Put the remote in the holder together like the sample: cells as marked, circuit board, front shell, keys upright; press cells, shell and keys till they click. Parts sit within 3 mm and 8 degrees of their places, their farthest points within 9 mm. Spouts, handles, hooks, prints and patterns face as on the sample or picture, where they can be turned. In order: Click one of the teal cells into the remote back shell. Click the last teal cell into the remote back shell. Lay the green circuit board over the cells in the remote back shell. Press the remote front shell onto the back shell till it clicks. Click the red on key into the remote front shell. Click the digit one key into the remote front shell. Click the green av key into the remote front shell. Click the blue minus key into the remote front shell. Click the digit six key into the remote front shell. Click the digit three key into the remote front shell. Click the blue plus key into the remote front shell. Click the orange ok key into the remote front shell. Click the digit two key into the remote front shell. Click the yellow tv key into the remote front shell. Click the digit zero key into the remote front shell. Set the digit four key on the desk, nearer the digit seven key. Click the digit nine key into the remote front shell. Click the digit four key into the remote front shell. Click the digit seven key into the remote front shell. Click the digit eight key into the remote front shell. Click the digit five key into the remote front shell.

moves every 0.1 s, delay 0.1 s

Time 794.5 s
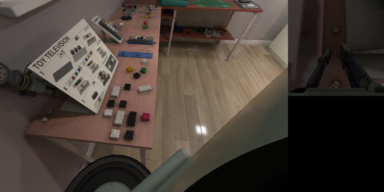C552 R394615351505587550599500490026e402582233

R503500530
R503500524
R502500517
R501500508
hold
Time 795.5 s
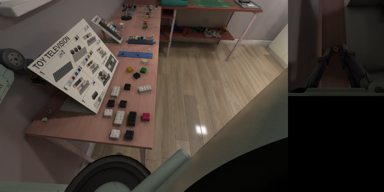C552 R395617364509587549598500482026e402582246

R501512506
R501509505
R501507504
R500506503
R500503502
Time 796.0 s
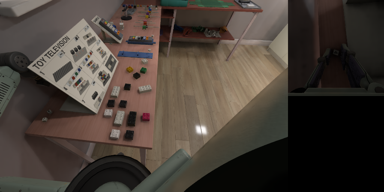C552 R396622366510587549598500481026e402585248

hold
R500500500500500500483
hold
hold
hold
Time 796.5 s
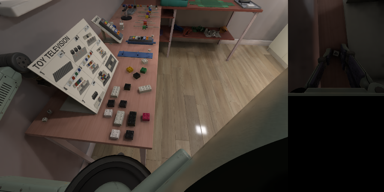C552 R396622367510587549598500481016e402585248

hold
hold
R500500500500500500493
hold
hold
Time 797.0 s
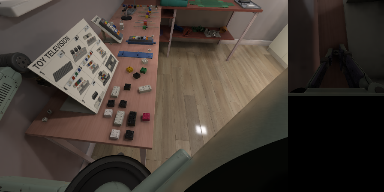C552 R396622367510587549598500481015e402585248

hold
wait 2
R500495497500498500500
R499489494500496500500
R497483488500494500500
R497482482500494500500
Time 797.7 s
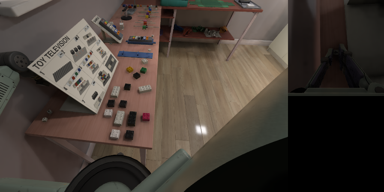C552 R395617363506587550599500487015e402582246

R497487472500496500500
R496493463
R495498457
R496500456
R496500456
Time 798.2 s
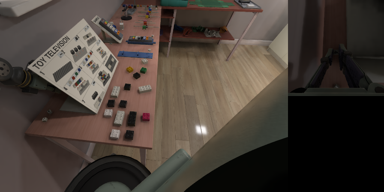C552 R393615345505586550599500490015e404582227

R496500457
R496500457
R496500457
R497500458
R498500458
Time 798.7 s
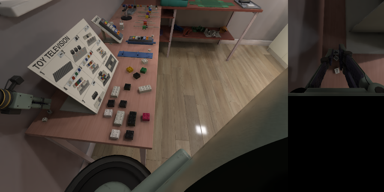C552 R391614320505586550599500490015e410585207

R505500459
R515501463
R527501472
R536501483
R541502491
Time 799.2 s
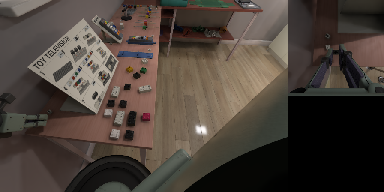C552 R404615305504587550599501490015e420588191

R542503495499501499500e507506491
R540505497e506505492
R534509498500501499500
R521513499
R508515500
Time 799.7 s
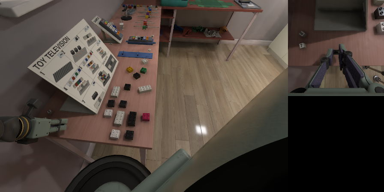C552 R420619303505587550599500489015e424591186

R501513500
R500508500
hold
R499501500500500501510
hold
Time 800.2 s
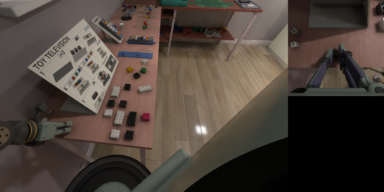C552 R420623303506587550599500489015e424593186

R500500500500500500500
hold
hold
hold
hold
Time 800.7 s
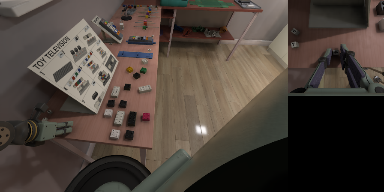C552 R420623303506587550599500489025e424593186

hold
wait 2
R500494496
R498488493499501500500
R493480491497508501500
R488477492494516501500
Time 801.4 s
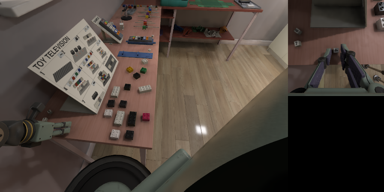C552 R418617300509588547598500481025e424590186

R482484499489527503500
R477493508486538506500
R475499513486542509500
R474499514487543511500
R475500515489543512500
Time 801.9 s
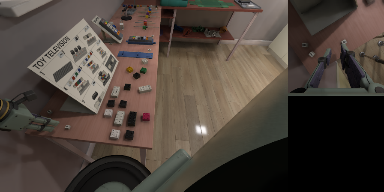C552 R406613305517597514563500422025e410578207

R477501517492543512500e487473541
R479502520496544511500e491476536
R482501521498545509500e495475530
R484503522500546507500e496483528
R485503523501546506500
